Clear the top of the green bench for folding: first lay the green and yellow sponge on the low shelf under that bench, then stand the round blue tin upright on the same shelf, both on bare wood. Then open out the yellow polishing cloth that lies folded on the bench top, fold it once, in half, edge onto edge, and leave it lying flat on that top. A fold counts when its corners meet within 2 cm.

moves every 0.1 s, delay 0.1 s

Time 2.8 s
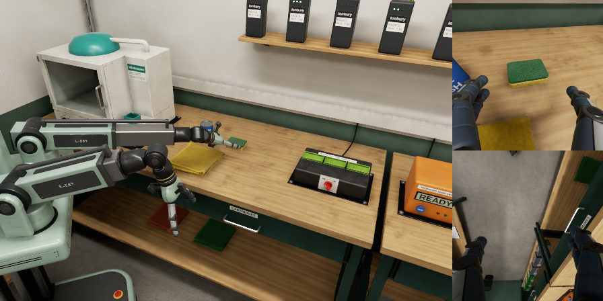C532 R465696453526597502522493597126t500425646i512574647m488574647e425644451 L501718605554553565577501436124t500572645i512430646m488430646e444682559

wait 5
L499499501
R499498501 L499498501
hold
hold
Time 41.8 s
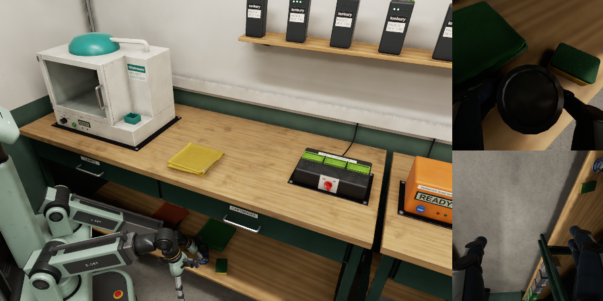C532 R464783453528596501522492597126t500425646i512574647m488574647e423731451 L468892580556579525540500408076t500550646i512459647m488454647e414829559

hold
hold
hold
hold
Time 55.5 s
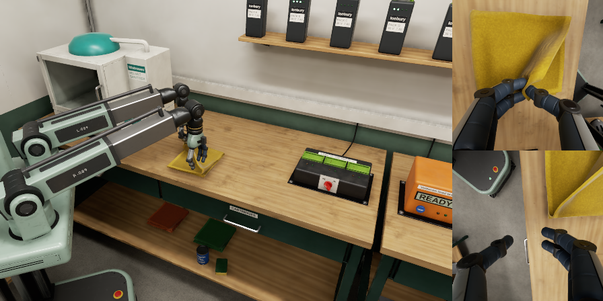C532 R467702539500600500545500589044t500469645i512530647m488530647e448646524 L454706590507598483455488412000t500505641i512491644m488491645e428650589

R455512536 L521488512488500495500
R455513538 L519490510488500495500
R456513538 L517491510489500495500
R458514539 L516491508489500495500
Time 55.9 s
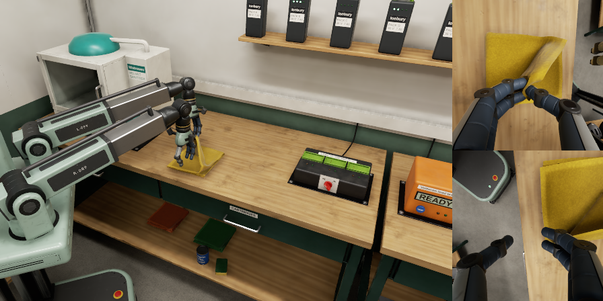C532 R452706551499600501545500589044t500469645i512530647m488530647e433650535 L463702595512594469453478414000t500505641i512491644m488491645e434648601

R464518541 L512493507489500495500
R471522543 L509495505489500495500
R480523540 L505497503490500496500
R486521535 L502498502491500496500
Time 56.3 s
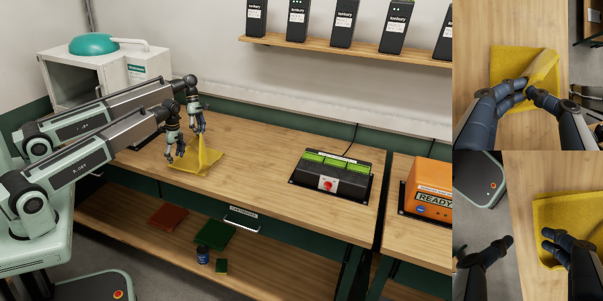C532 R442711562499600501545500589044t500469645i512530647m488530647e426653543 L466700597517590460452472417000t500505641i512491644m488491644e435648607

R492515523
hold
hold
hold
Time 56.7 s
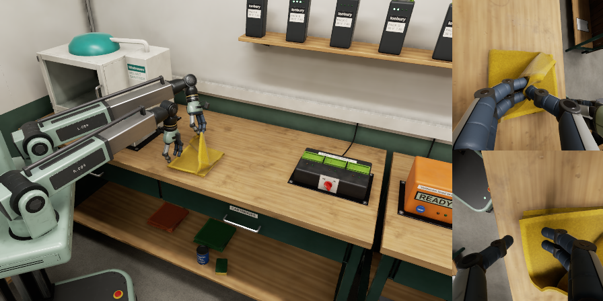C532 R438717571499600501545500589044t500469645i512530647m488530647e423658551 L467700597520586453451467419000t500505641i512491644m488491644e435650611

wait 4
R500499498
hold
hold
hold
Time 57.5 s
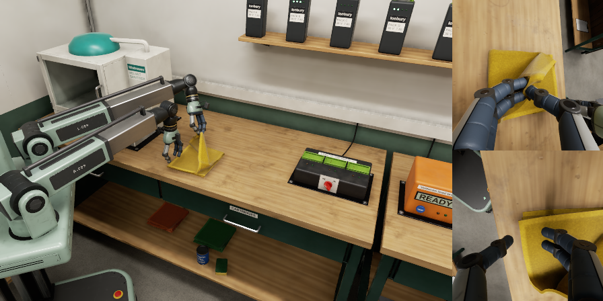C532 R438717571499600501545500589044t500469645i512530647m488530647e423658550 L467700597520586453451467419000t500505641i512491644m488491644e435650611

hold
R501507500500498500500
R501515501499496499500
R501522501499496499500
R500522501499496499500
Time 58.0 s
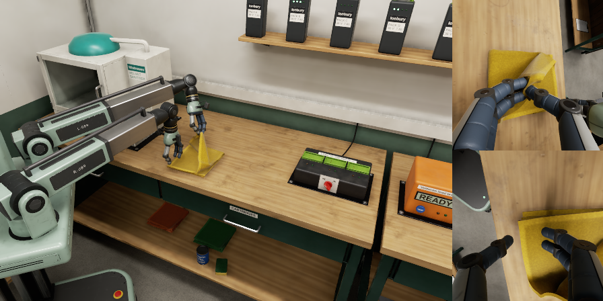C532 R438721571500600500543500590044t500469645i512530647m488530647e423661551 L467700597520586453451467419000t500505641i512491644m488491644e434650611

R500520500
R500515500m500499500
R501509501t500508499i500494499m500494499
R501504502t500505500i500495500m500495500
